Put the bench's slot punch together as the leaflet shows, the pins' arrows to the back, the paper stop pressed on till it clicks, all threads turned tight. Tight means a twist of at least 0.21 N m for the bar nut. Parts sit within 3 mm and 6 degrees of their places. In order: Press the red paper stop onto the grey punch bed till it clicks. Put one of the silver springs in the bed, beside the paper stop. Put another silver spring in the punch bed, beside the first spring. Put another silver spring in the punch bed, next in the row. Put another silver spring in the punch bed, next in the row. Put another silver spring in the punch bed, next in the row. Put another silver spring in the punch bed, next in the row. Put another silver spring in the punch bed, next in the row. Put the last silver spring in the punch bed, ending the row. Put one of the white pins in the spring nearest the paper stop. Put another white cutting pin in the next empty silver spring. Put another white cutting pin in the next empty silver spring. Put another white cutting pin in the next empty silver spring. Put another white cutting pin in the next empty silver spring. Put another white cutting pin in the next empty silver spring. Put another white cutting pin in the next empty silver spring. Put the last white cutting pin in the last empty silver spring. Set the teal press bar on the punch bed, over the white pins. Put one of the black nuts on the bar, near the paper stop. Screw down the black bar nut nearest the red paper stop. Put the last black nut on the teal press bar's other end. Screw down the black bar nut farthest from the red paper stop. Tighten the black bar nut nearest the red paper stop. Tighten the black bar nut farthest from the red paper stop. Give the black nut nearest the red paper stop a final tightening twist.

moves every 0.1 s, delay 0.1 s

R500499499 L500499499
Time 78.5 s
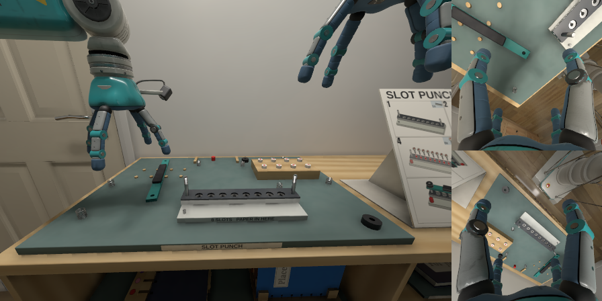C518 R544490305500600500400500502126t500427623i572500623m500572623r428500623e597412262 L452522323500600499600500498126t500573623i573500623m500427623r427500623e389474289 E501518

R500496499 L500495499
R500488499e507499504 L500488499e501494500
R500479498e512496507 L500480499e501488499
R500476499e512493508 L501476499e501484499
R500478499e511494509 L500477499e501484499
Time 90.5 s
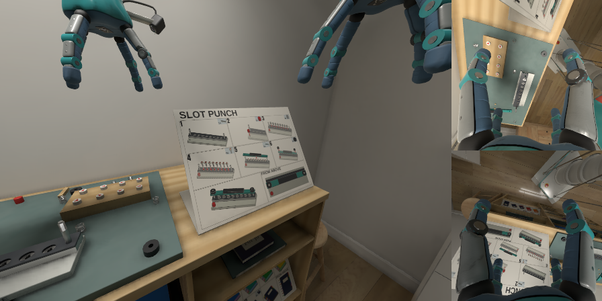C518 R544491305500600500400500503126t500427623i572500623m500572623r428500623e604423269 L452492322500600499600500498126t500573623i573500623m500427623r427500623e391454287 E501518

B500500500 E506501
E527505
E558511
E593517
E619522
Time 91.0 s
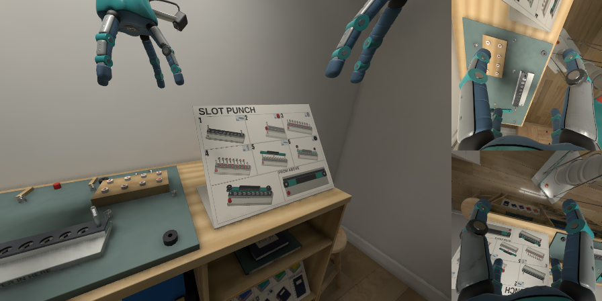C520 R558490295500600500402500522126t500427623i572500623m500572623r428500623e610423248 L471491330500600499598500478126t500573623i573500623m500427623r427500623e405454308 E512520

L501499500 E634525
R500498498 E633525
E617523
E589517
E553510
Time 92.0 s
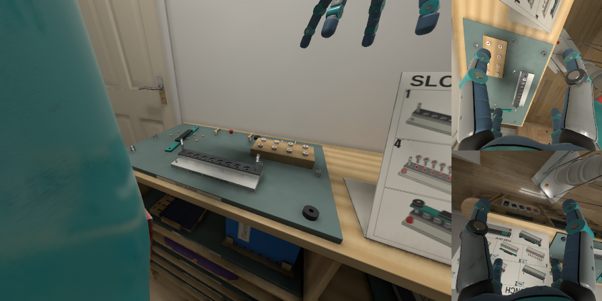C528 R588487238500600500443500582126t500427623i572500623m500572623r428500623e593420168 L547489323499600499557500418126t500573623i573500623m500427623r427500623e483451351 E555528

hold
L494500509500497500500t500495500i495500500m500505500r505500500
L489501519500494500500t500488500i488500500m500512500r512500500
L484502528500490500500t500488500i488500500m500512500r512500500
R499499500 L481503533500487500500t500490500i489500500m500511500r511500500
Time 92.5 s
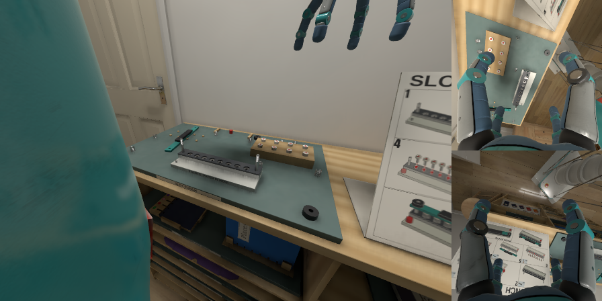C528 R588487238500600500443500582126t500427623i572500623m500572623r428500623e593420168 L543490331499600499564500423111t500562623i562500624m500438624r438500624e477452354 E555528

R499499500 L479504536500483500500t500494500i489500500m500511500r511500500
L480503537500481500500t500495500i489500500m500511500r511500500
L480503537500480500500t500495500i489500500m500511500r511500500
L481503536501479500500t500494500i489500500m500511500r511500500
L480504536501477500500t500493500i489500500m500511500r511500500
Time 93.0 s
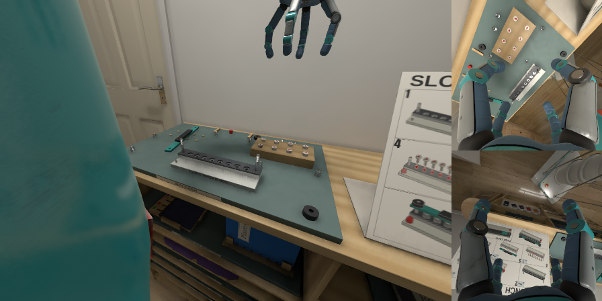C528 R588487239500600500443500582126t500427623i572500623m500572623r428500623e593420169 L533492350499600499587501450087t500553624i547500623m500453623r453500623e463453357 E555528

L481503535500477500500t500492500i488500500m500512500r512500500
L480503536500477500500t500491500i488500500m500512500r512500500
L481503536501477500500t500491500i488500500m500512500r512500500
L480504536501477500500t500489500i487500500m500513500r513500500
L481504536500478499500t500488500i487500500m500513500r513500500
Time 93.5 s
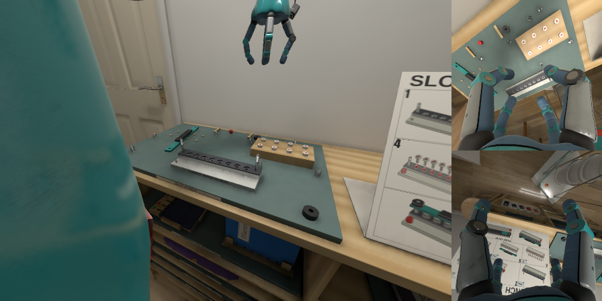C528 R588487239500600500443500582126t500427623i572500623m500572623r428500623e593420168 L523495370499600500600501491057t500540624i530500624m500470624r470500624e453454358 E555528

L481504536500479499500t500487499i494500499m500506499r506500499
L480503536501481500500t500487499i494500499m500506499r506500499
L480503536501483500500t500496499
L481503536500484500500t500497498i490500497m500510497r510500497
L483503532500487500500t500496500i499500500m500501500r501500500e498498499
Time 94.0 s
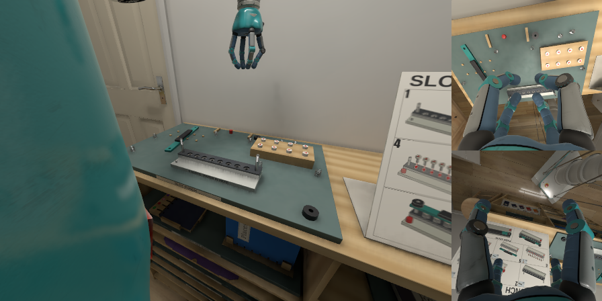C528 R588487239500600500443500582126t500427623i572500623m500572623r428500623e593420169 L513497390500600500597500526033t500526622i520500622m500480622r480500622e449455359 E555528

L486502526501491500500t500497501e500499500
L491500515501495500500t500498501e499502500
Li499500500m500501500r501500500e500501500
Lt500495498i492500497m500508497r508500497
Lt500498499i498500499m500502499r502500499
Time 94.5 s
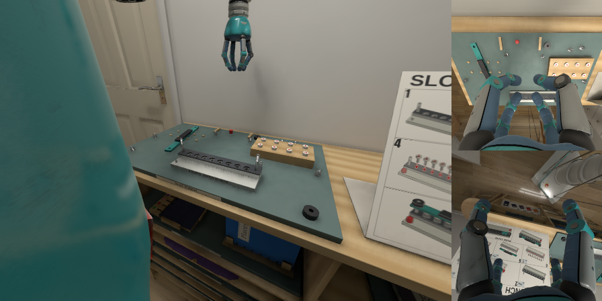C528 R588487239500600500443500582126t500427623i572500623m500572623r428500623e593420168 L509498397500600500594500534027t500522623i518500622m500482622r482500622e449455358 E555528

Lt500494498i493500497m500507497r507500497
Lt500501501i505500502m500495502r495500502
L499505501500503500500i502500501m500498501r498500501
L498517505500510500500t500498499i497500499m500503499r503500499
L497531510500520500500t500499500i499500500m500501500r501500500
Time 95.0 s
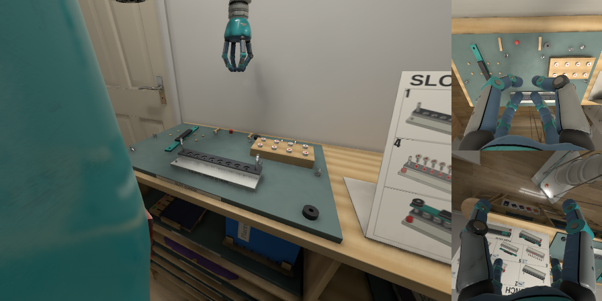C528 R588487239500600500443500582126t500427623i572500623m500572623r428500623e593420169 L509502398500600500596500528023t500520622i517500622m500483622r483500622e449456359 E555528

L497542514500531500500t500495499i494500498m500506498r506500498
L496546515500539500500t500501501i505500502m500495502r495500502
L496546515501542500500t500502501
L496545514501543500500
L495545514501544500500
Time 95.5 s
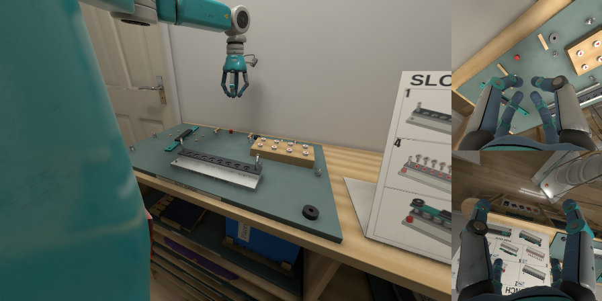C528 R588487239500600500443500582126t500427623i572500623m500572623r428500623e593420168 L507526406500600500592500461024t500519623i519500623m500481623r481500623e451467360 E555528

L496546514500541500500
L496546513500536501500
L497543510501526500500
L498535506501514500500
L498523502
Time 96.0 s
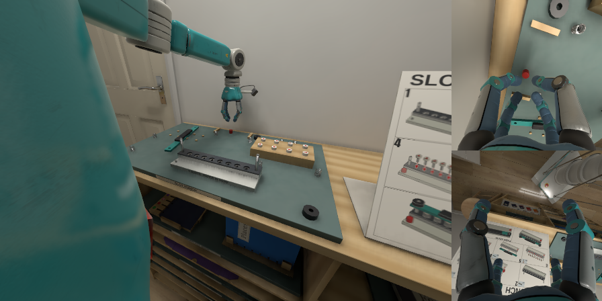C528 R588487239500600500443500582126t500427623i572500623m500572623r428500623e593420168 L505550412499600500558500418026t500520623i520500623m500480623r480500623e458479360 E555528

L499509500
hold
hold
hold
hold
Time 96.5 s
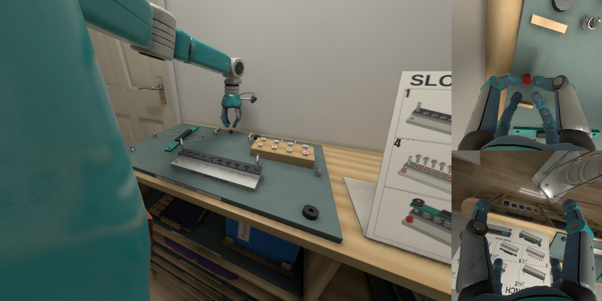C528 R588487239500600500443500582126t500427623i572500623m500572623r428500623e593420168 L505552412499600500557501418026t500520623i520500623m500480623r480500623e458481360 E555528

L500498500
hold
hold
hold
L499506499
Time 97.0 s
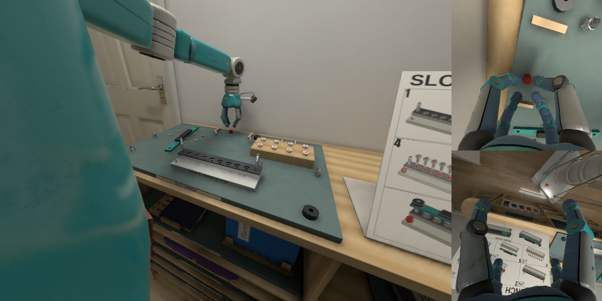C528 R588487239500600500443500582126t500427623i572500623m500572623r428500623e593420168 L505552412499600500557501418026t500520623i520500623m500480623r480500623e459481360 E555528

L499513498499501500500
L499515498
L499512499
L498507500
hold
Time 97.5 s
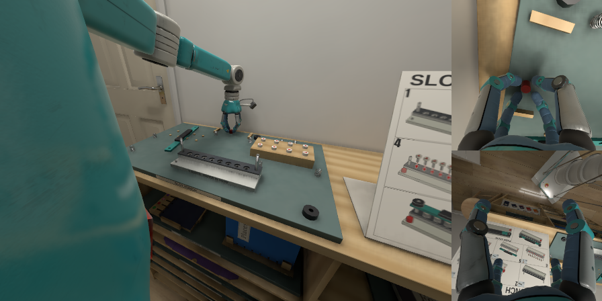C528 R588487239500600500443500582126t500427623i572500623m500572623r428500623e593420168 L505559412499600499556500417026t500520623i520500623m500480623r480500623e460485359 E555528

hold
L500498499
Lt500497500i496500500m500504500r504500500
Lt500490500
Lt500494500i495500500m500505500r505500500
Lt500495500i495500500m500505500r505500500
Lt500497500i495500500m500505500r505500500
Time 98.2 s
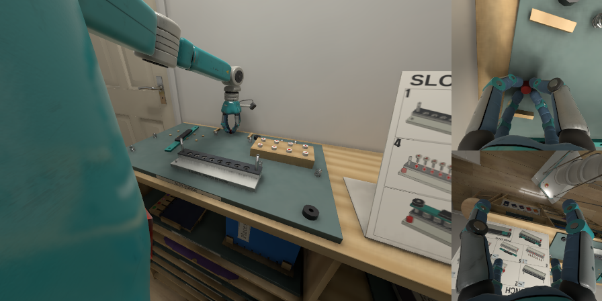C528 R588487239500600500443500582126t500427623i572500623m500572623r428500623e593420168 L505559412499600499556500417015t500513623i516500623m500484623r484500623e460485359 E555528

Lt500499500i497500500m500503500r503500500
Lt500497498i496500497m500505497r504500497
Lt500494496i491500495m500510494r509500495
L499497500t500491495i488500493m500513492r511500493
L499485499t500492496i489500494m500512494
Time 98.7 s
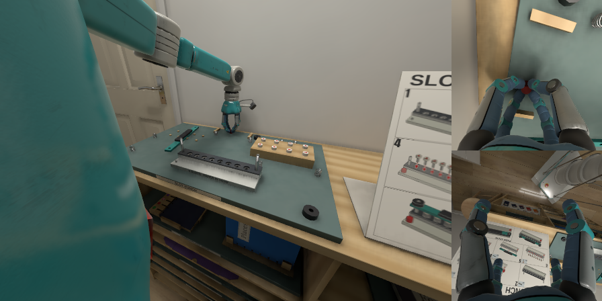C528 R588487239500600500443500582126t500427623i572500623m500572623r428500623e593420168 L505559412499600499556500417011t500511622i512500622m500487622r488500622e460485359 E555528

L500471499m500511494r510500495
L499457500
L497451497
L490457486500501500500
L483469474500502500500
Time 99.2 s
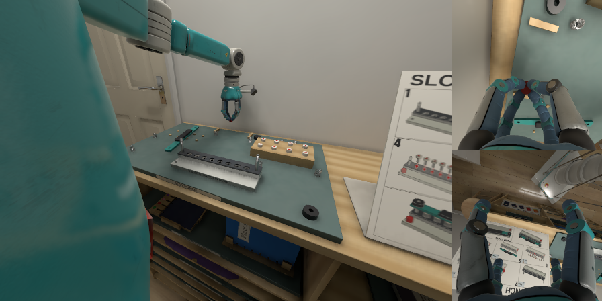C528 R588487239500600500443500582126t500427623i572500623m500572623r428500623e593420168 L505543411499600500556500417010t500511622i512500622m500487622r488500622e456476360 E555528

L475483464500503500500
L471494457499504500500
L471499454499505500500
L471499453499506500500
L471499454499506500500
